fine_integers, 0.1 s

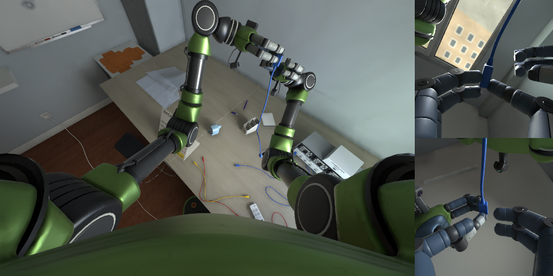R 489 -219 1507, -56 53 63, -61 -78 11, 25, tips 0 -21 129, 12 20 131, -12 20 131. L 467 -201 1549, -67 -74 -2, 67 -59 -46, 5, tips 0 12 129, 12 -10 131, -12 -9 131. Base. Head 0 62. Camera 100 -2 1775, 47 0 -88, 0 -100 0
48898,-21861,150736,-10394,5005,23198,2485,0,-2146,12940,1151,2050,13082,-1152,2048,13078,46667,-20134,154873,16483,12782,-20063,499,0,1233,12915,1151,-1032,13052,-1152,-919,13071,0,0,0,-7,10811

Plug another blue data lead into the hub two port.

48933,-21903,149059,-10391,5009,23202,2493,0,-2147,12933,1152,2006,13070,-1151,2000,13066,46607,-20081,153204,16480,12788,-20065,0,0,898,12771,1151,-704,12899,-1151,-600,12915,9,-2,1,-24,10811
